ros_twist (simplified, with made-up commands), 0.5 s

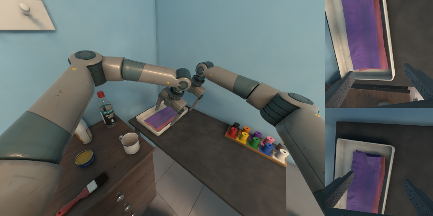R 780 -3 978, 19 30 -93, -49 -80 -36, 115. L 619 101 977, 19 31 -93, -48 -80 -36, 115. Base. Head 11 36. Camera 143 18 1381, 79 16 -59, 20 -98 0

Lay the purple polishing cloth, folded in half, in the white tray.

right_twist: {linear: {x: -0.036, y: -0.037, z: 0.055}, angular: {x: -0.01, y: 0.00, z: 0.00}}
right_gripper: {position: 0.128}
left_twist: {linear: {x: -0.038, y: -0.025, z: 0.058}, angular: {x: -0.02, y: 0.01, z: 0.00}}
left_gripper: {position: 0.128}
cmd_vel: {linear: {x: 0.000, y: 0.000}, angular: {z: 0.000}}
head: {pan: 0.00, tilt: 0.00}
